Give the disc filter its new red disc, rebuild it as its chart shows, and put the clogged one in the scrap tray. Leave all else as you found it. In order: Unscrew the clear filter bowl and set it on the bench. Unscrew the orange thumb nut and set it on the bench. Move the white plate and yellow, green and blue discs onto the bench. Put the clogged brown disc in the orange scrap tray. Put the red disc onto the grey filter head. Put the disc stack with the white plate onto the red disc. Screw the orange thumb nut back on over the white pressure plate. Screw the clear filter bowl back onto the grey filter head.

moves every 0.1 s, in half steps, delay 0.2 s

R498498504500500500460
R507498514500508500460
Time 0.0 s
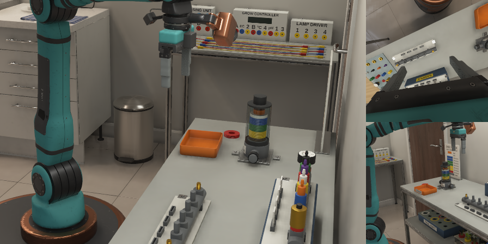C520 R497610609500600500539500592110

R521500531500522500460
R539502556500540500473
R555504579500558500500
R566504594500568500500
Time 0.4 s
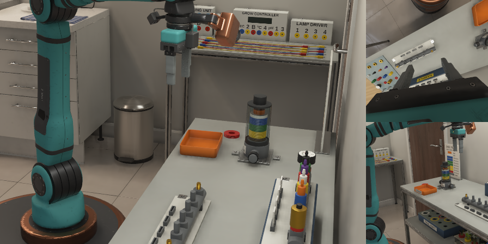C520 R499610612500600500547500588062

R574504602500574500500
R576506605501578498500
R576506605501580498500
R576506605501578498500
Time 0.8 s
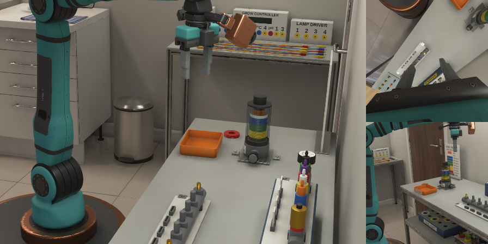C520 R511611629499600500579501561062

R576506605500578500500
R576506605500578500500
R576506605500578500500
R575506604501578498500
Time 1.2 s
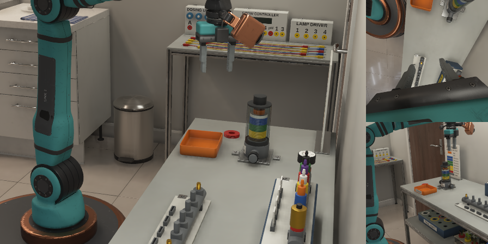C520 R526613647499600500599501516062

R575508603501580498500
R575508603501580498500
R575506604503578499500
R576508605503578499500
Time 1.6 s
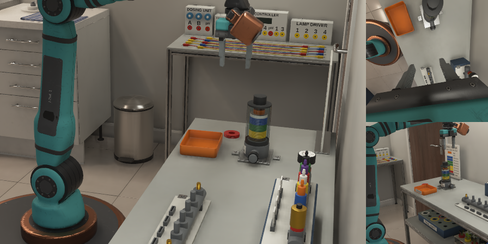C520 R540615666500600500595500467062

R575510603502578501500
R571526596502574501500
R565550587502566501500
R547574566501550498500
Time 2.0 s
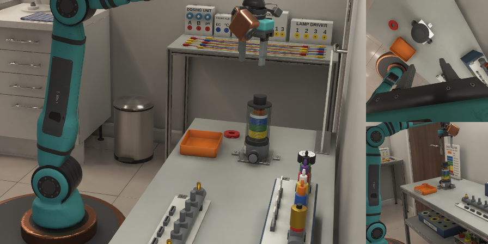C520 R554617685500600500568500427062

R530588541501532498500
R513580521501518498500
R504562506
R499538502
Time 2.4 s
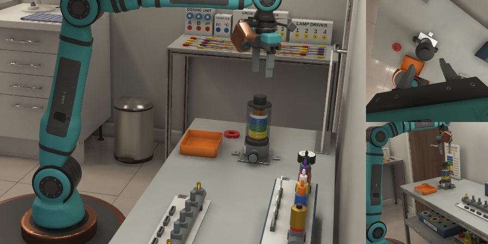C520 R562630696500600499544499410062

R496516498
R496504498
hold
hold
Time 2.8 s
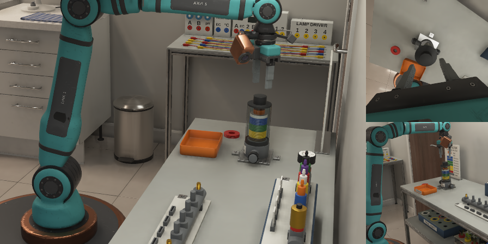C520 R563637696500600500542500409062

hold
hold
R496494498
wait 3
R496500500
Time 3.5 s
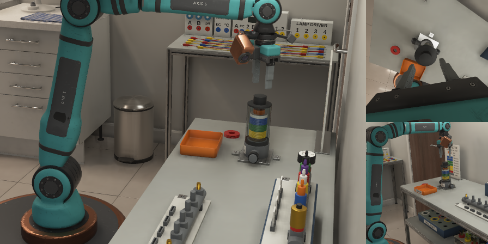C520 R563637696500600500542500409062

R494520504500504500500
R493542506500506500500
R495554507500506500500
R497550503
R497540501
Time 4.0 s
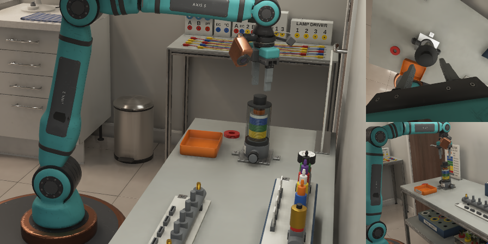C520 R562640697500600500540500408062

R496530498
hold
hold
R498498499
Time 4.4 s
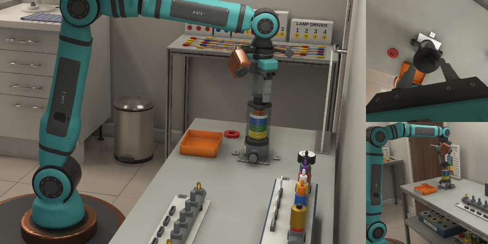C520 R562649697500600500539500408062

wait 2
R497498501500500500460
R497498501500500500460
R498498499500500500460
R498496499500500500490
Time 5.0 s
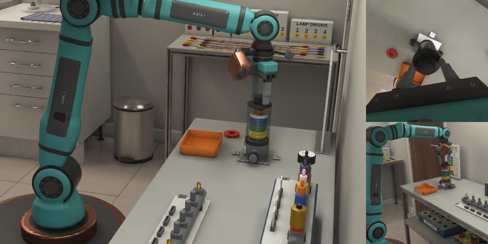C520 R562650697500600500539500408052

R498496499500478500490
R498496499500434500490
R498496499500396500500
R497496501500376500500
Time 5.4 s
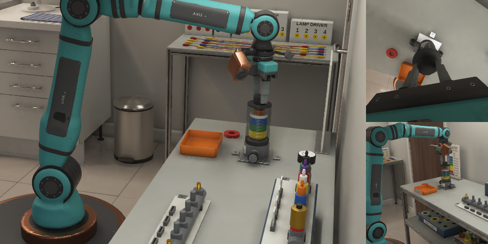C520 R562650697500600500542500409041

R497496501500374500500
R497496501500374500500
R496496500500374500500
R496496500500374500500
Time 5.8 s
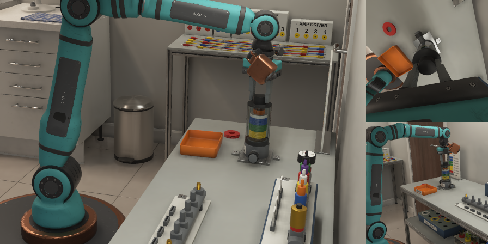C520 R562650697500600500590500457041

R496496500500374500500
R496496500500374500500
R496496500498372499500
R496496500498372499500
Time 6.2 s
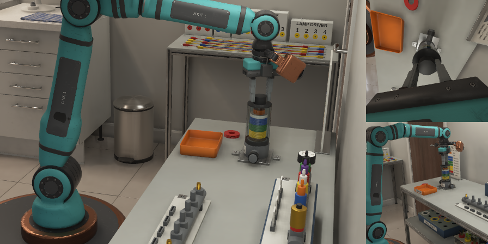C520 R562650697500600500594500534041

R496496500498374499500
R496496500500374500500
R496496500500374500500
R494496499500374500500
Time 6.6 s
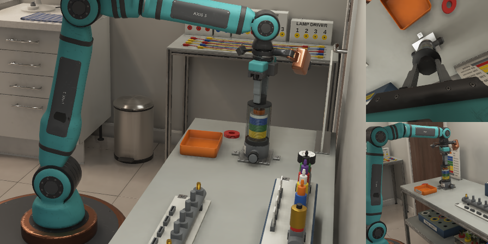C520 R562650697500600500541500591041

R494496499500374500500
R494496499500374500500
R494496498500374500500
R494496498500374500500
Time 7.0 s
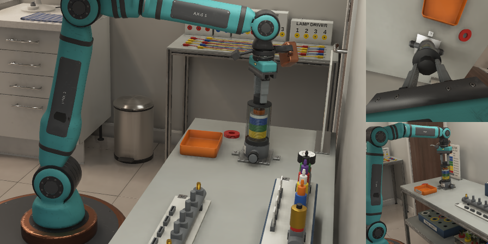C520 R562650697500600500464500593041

R494496498500372500500
R496496498500372500500
R496496498500374500500
R496496498500374500500
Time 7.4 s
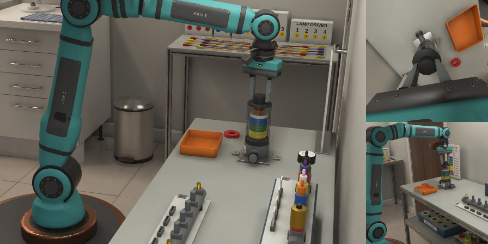C520 R562649697500600500408500539041

R496496498500374500500
R496496498501374498500
R496496498501374498500
R496496498501374498500
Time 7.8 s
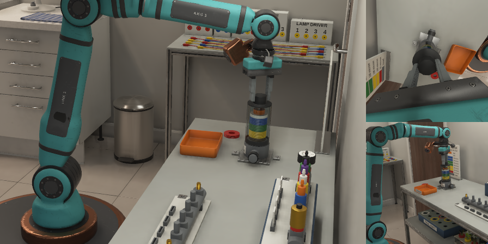C520 R562649697500600500408500462041

R496496498501398498500
R496496498501440498500
hold
hold
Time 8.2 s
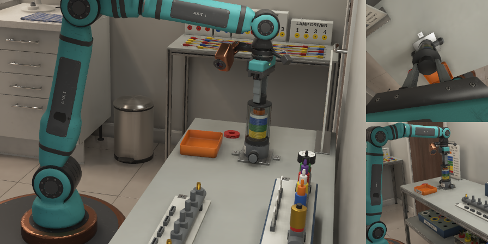C520 R562649697500600500459500409041

hold
R498496499501500498511
hold
hold
